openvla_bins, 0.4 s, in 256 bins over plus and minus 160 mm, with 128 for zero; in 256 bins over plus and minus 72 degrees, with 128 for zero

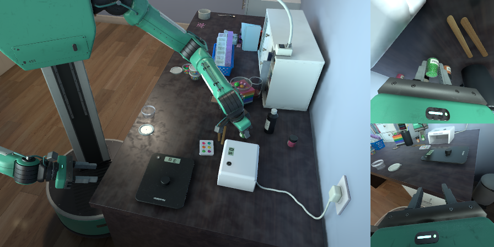R -329 176 1019, 88 12 45, 28 65 -71, 51. L 244 36 1181, 39 54 74, -45 -59 67, 31. Camera 857, 0 -74 -68

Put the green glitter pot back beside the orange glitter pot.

128 128 128 128 128 128 117 129 129 129 128 127 128 0
